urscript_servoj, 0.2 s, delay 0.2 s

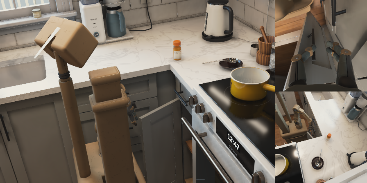R joints 33 1 140 -36 35 -8, 231 -171 655, 5 -30 -95, 98 -18 11, 24, tips 0 -19 123, 10 19 123, -10 19 123. Torso joints 146. Camera -1335 148 1745, 85 -19 -50, -27 -96 -9
servoj([0.5704, 0.0129, 2.4392, -0.6301, 0.6100, -0.1340])
rq_move(198)
set_thumb([0.000, -0.019, 0.123])
set_index([0.010, 0.019, 0.123])
set_middle([-0.010, 0.019, 0.123])
set_torso([0.146])

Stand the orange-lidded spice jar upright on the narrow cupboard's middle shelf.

servoj([0.5577, -0.0752, 2.4727, -0.6760, 0.5681, -0.3377])
rq_move(199)
set_middle([-0.010, 0.018, 0.123])
